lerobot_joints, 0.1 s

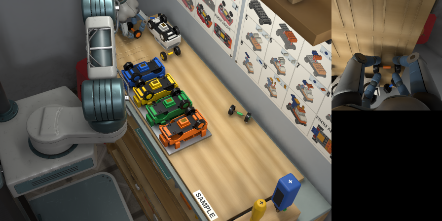R joints 23 -93 55 58 24 57 -7, 474 419 50, 25 5 -97, 53 83 18, 49, tips 0 -33 157, 34 0 157, 0 35 157, -35 0 157. Torso joints 548. Base. Camera 51 -813 1135, 26 57 -78, 91 -42 0
{"j1.pos": 22.5, "j2.pos": -93.5, "j3.pos": 55.2, "j4.pos": 57.9, "j5.pos": 24.2, "j6.pos": 56.9, "j7.pos": -6.8, "grip.pos": 31, "thumb_x.pos": 0.0, "thumb_y.pos": -33.3, "thumb_z.pos": 157.4, "index_x.pos": 33.9, "index_y.pos": 0.0, "index_z.pos": 157.0, "middle_x.pos": 0.0, "middle_y.pos": 34.8, "middle_z.pos": 156.9, "ring_x.pos": -35.0, "ring_y.pos": 0.0, "ring_z.pos": 157.2, "t1.pos": 547.8, "forward.pos": 0.0, "left.pos": 0.0, "turn_left.pos": 0.0}

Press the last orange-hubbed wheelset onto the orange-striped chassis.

{"j1.pos": 22.6, "j2.pos": -93.5, "j3.pos": 55.0, "j4.pos": 58.0, "j5.pos": 24.3, "j6.pos": 57.0, "j7.pos": -6.9, "grip.pos": 21, "thumb_x.pos": 0.0, "thumb_y.pos": -28.7, "thumb_z.pos": 155.5, "index_x.pos": 28.7, "index_y.pos": 0.0, "index_z.pos": 154.9, "middle_x.pos": 0.0, "middle_y.pos": 28.8, "middle_z.pos": 154.9, "ring_x.pos": -28.9, "ring_y.pos": 0.0, "ring_z.pos": 155.1, "t1.pos": 547.8, "forward.pos": 0.1, "left.pos": 0.0, "turn_left.pos": 0.0}
